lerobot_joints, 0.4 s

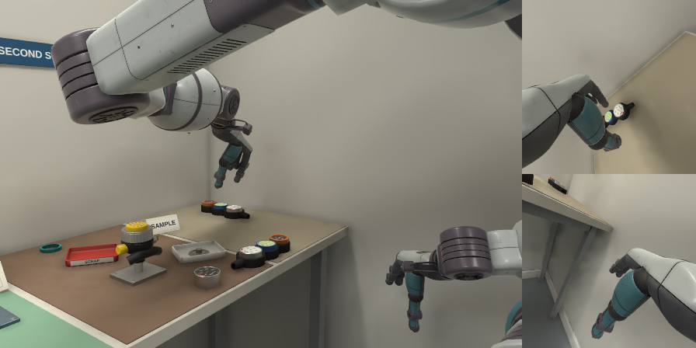R joints -28 29 -26 127 132 69 -92, 303 -247 749, 28 -12 -95, 77 -57 30, 119, tips 21 -14 152, 30 130 154, 6 130 155. L joints 76 23 -81 84 59 -49 -10, 772 -83 981, 29 11 -95, -38 92 -1, 48, tips 22 -12 153, 21 -105 155, 9 -54 93. Torso joints 569. Base. Camera -196 574 1184, 77 -62 -16, -62 -78 1
{"right_j1.pos": -27.7, "right_j2.pos": 28.9, "right_j3.pos": -25.8, "right_j4.pos": 126.9, "right_j5.pos": 132.1, "right_j6.pos": 69.5, "right_j7.pos": -92.2, "right_grip.pos": 100, "right_thumb_x.pos": 21.3, "right_thumb_y.pos": -13.6, "right_thumb_z.pos": 151.9, "right_index_x.pos": 29.9, "right_index_y.pos": 129.6, "right_index_z.pos": 153.6, "right_middle_x.pos": 5.8, "right_middle_y.pos": 130.3, "right_middle_z.pos": 154.5, "left_j1.pos": 75.9, "left_j2.pos": 23.4, "left_j3.pos": -81.2, "left_j4.pos": 83.9, "left_j5.pos": 59.0, "left_j6.pos": -48.7, "left_j7.pos": -9.5, "left_grip.pos": 40, "left_thumb_x.pos": 21.5, "left_thumb_y.pos": -11.6, "left_thumb_z.pos": 153.2, "left_index_x.pos": 21.5, "left_index_y.pos": -104.7, "left_index_z.pos": 155.0, "left_middle_x.pos": 8.8, "left_middle_y.pos": -54.4, "left_middle_z.pos": 92.8, "t1.pos": 568.5, "forward.pos": 0.0, "left.pos": 0.0, "turn_left.pos": 0.0}

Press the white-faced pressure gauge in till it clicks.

{"done": true}
